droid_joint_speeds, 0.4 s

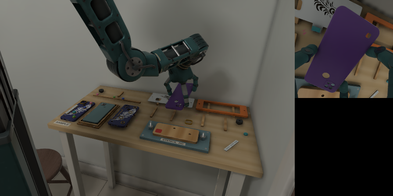R joints -6 18 82 39 -101 63, 513 123 103, 30 9 -95, 54 -83 9, 99, tips 0 -64 152, 47 27 152, -47 27 153. Torso joints 795. Base. Camera 28 -495 483, 40 80 -46, 89 -45 0

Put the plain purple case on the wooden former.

[0.32, -0.46, 0.55, 0.17, 0.38, 1.03, 0.43, 0.000, 0.000, 0.000, 0.000, 0.000, 0.000, 0.000, 0.000, 0.000, 0.000, 0.000, 0.000, 0.000]
